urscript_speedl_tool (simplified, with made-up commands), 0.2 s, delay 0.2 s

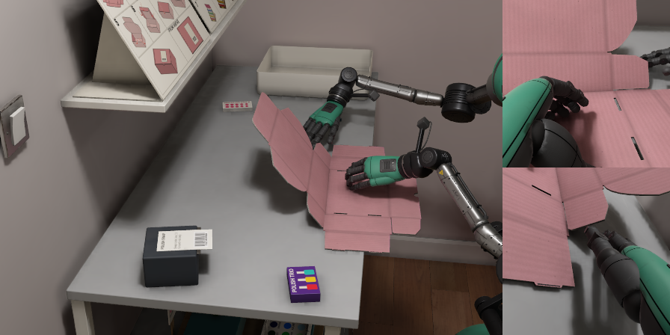R 197 920 1911, -13 98 -16, -57 -21 -80, 30, tips 56 104 75, 27 143 97, 4 154 102, -17 142 102, -39 121 88. L 288 883 1669, -14 73 67, 99 16 3, 81, tips 15 2 124, 21 -95 125, 5 -94 126, -13 -96 122, -27 -95 107. Base. Camera 1706, -1 45 89, 100 2 0

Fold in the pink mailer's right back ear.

right: speedl(in_tool([0.114, -0.006, -0.036, -0.16, 0.03, -0.04]), a=5)
right: rq_move(176)
right: set_thumb([0.000, 0.000, 0.000])
right: set_index([0.000, 0.000, 0.000])
right: set_middle([0.000, 0.000, 0.000])
right: set_ring([0.000, 0.000, 0.000])
right: set_little([0.000, 0.000, 0.000])
left: speedl(in_tool([0.000, 0.000, 0.000, 0.00, 0.00, 0.00]), a=5)
left: rq_move(78)
left: set_thumb([0.000, 0.000, 0.000])
left: set_index([0.000, 0.000, 0.000])
left: set_middle([0.000, 0.000, 0.000])
left: set_ring([0.000, 0.000, 0.000])
left: set_little([0.000, 0.000, 0.000])
set_base([0.000, 0.000, 0.00])
